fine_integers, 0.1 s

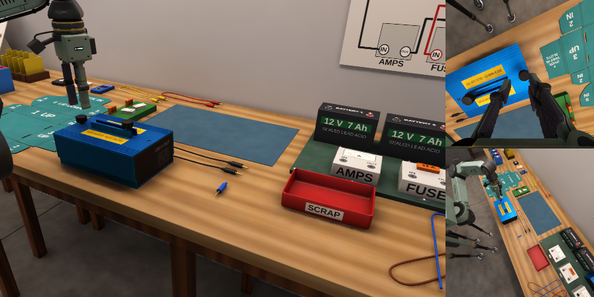R 537 85 948, 0 -1 -100, 39 92 -1, 34. Base. Camera 9 -541 1209, 80 39 -45, 45 -89 3
53715,8548,94801,6224,30768,-131,3397,0,0,0

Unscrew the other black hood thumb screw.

53770,9576,94702,8744,30125,-5,3397,-7,6,1
